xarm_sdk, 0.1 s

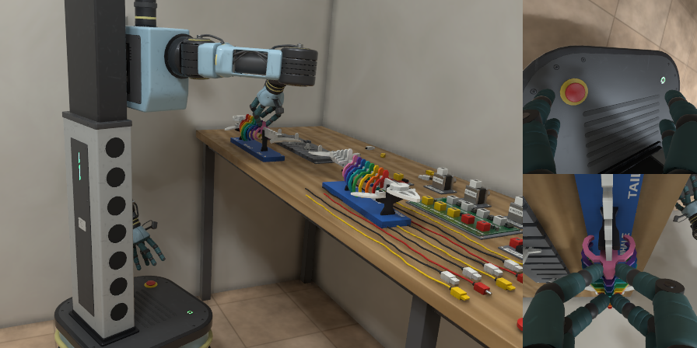R 411 -133 880, 19 54 -82, -94 33 0, 9, tips 18 -13 131, 19 12 131, -19 8 129, -19 -8 129. L 126 107 345, 19 -49 -85, -5 -87 49, 112, tips 19 66 131, 19 -66 131, -19 -66 131, -19 66 131. Base. Camera -764 -1355 1173, 67 69 -27, 73 -68 5
right.set_servo_cartesian([411.4, -133.1, 879.9, -179.9, 34.7, -109.1])
right.set_gripper_position(72)
right.move_thumb(18.4, -13.4, 130.7)
right.move_index(18.6, 12.3, 130.8)
right.move_middle(-18.6, 7.7, 128.6)
right.move_ring(-18.6, -7.8, 128.6)
left.set_servo_cartesian([126.2, 107.5, 344.8, 149.7, -11.2, 3.0])
left.set_gripper_position(850)
left.move_thumb(18.6, 66.1, 131.0)
left.move_index(18.6, -66.1, 131.0)
left.move_middle(-18.6, -66.1, 131.0)
left.move_ring(-18.6, 66.1, 131.0)
base.move(0.0, 0.0, 0.0)

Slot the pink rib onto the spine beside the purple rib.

right.set_servo_cartesian([411.4, -133.4, 880.3, -179.9, 34.7, -109.1])
right.set_gripper_position(99)
right.move_thumb(18.4, -16.3, 130.7)
right.move_index(18.6, 15.4, 130.8)
right.move_middle(-18.6, 11.2, 128.6)
right.move_ring(-18.6, -11.3, 128.6)
left.set_servo_cartesian([126.1, 107.5, 344.8, 149.7, -11.2, 3.0])
base.move(-0.1, 0.0, 0.0)
